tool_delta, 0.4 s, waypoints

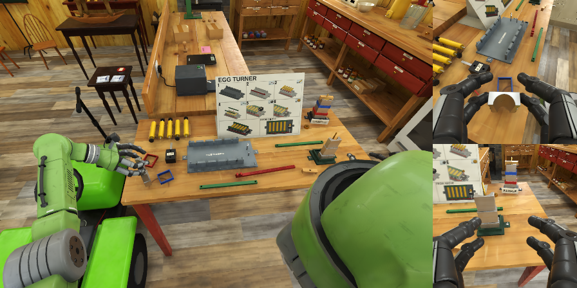R 546 605 480, -5 42 91, 100 0 6, 69, tips 18 -43 146, 18 43 146, -18 43 146, -18 -42 146. L -271 583 458, 68 64 35, 45 0 -89, 36, tips 18 26 147, 18 -26 147, -18 -30 147, -18 29 147. Base. Camera 734, 0 73 68, 100 0 0

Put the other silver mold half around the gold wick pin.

R500501499500500500501t500500500i500500500m500500500r500500500 L558546518522500481499i500499500m500515496r500485496 B500500500
